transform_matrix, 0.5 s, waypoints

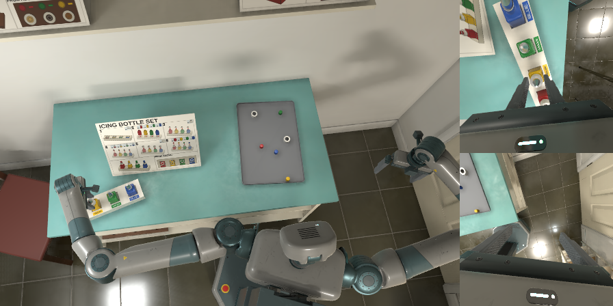R 480 -318 320, 0 0 -100, 0 -100 0, 128. L 89 861 103, 0 0 -100, -88 -47 0, 41. Base. Camera -121 212 1659, 36 8 -93, 27 -96 2
right matrix: 1.000 0.000 -0.002 0.480 0.000 -1.000 -0.001 -0.318 -0.002 0.001 -1.000 0.320; gripper: 0.128
left matrix: 0.475 -0.880 0.002 0.089 -0.880 -0.475 -0.003 0.861 0.004 0.000 -1.000 0.103; gripper: 0.041
base: 0.000 0.000 0.000

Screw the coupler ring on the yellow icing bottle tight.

right matrix: 1.000 0.000 -0.001 0.480 0.000 -1.000 0.000 -0.319 -0.001 0.000 -1.000 0.320
left matrix: 0.660 -0.751 0.001 0.089 -0.751 -0.660 -0.004 0.861 0.004 0.002 -1.000 0.104; gripper: 0.026
base: 0.001 0.000 0.000
